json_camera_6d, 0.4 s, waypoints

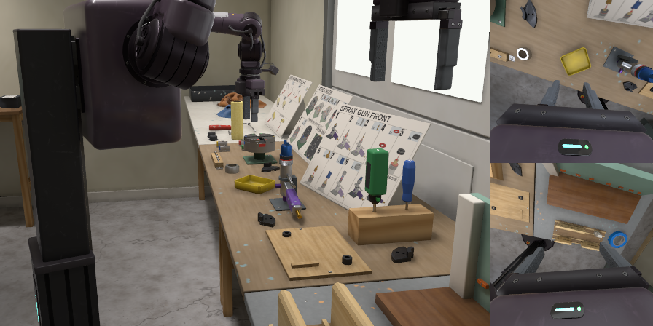R 221 -118 681, 0 97 25, 45 22 -86, 110. L 18 -148 1610, 1 97 25, 42 23 -88, 46. Base. Camera 505, -1 -97 -26
{"right": {"position": [0.221, -0.118, 0.681], "rotation": [0.893, -0.117, 0.434, 0.450, 0.225, -0.864], "gripper": 0.110}, "left": {"position": [0.018, -0.148, 1.610], "rotation": [0.909, -0.110, 0.402, 0.417, 0.228, -0.880], "gripper": 0.046}, "base": [0.000, 0.000, 0.000]}

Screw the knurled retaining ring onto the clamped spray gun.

{"right": {"position": [0.218, -0.117, 0.679], "rotation": [0.894, -0.118, 0.433, 0.449, 0.226, -0.865], "gripper": 0.110}, "left": {"position": [0.016, -0.149, 1.607], "rotation": [0.909, -0.111, 0.401, 0.416, 0.228, -0.880], "gripper": 0.046}, "base": [0.018, 0.076, 0.118]}
